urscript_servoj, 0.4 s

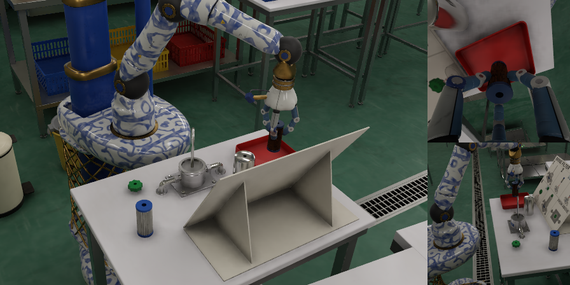R joints -7 25 16 85 -7 71 -89, 522 157 112, -1 0 -100, -39 92 0, 32, tips 0 -23 145, 21 13 145, -20 12 146. Torso joints 436. Camera 1206 -857 887, -56 61 -56, 72 69 4
servoj([-0.1286, 0.4406, 0.2743, 1.4815, -0.1182, 1.2438, -1.5519])
rq_move(198)
set_thumb([0.000, -0.023, 0.145])
set_index([0.021, 0.013, 0.145])
set_middle([-0.020, 0.012, 0.146])
set_torso([0.436])

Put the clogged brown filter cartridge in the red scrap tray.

servoj([-0.1285, 0.4647, 0.2713, 1.5389, -0.1267, 1.1625, -1.5450])
rq_move(224)
set_thumb([0.000, 0.003, 0.130])
set_index([-0.012, -0.007, 0.121])
set_middle([0.014, -0.007, 0.121])
